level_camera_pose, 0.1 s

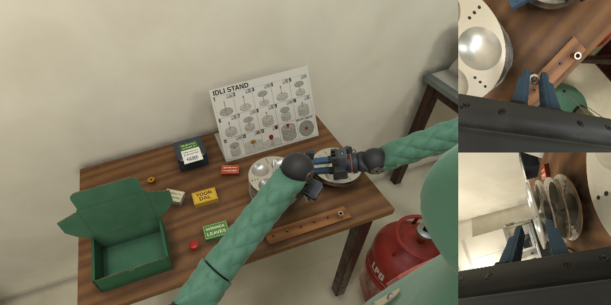R 206 867 771, -97 19 12, 19 98 -1, 35. L 175 870 655, 23 93 27, 75 0 -66, 16. Base. Camera 991, -6 71 71, 100 9 0
R552717443403519512519598499035 L544717414523593527575500434016 B500500500

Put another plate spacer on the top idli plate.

R557717442404519520519598497024 L537707421522593528579500439000
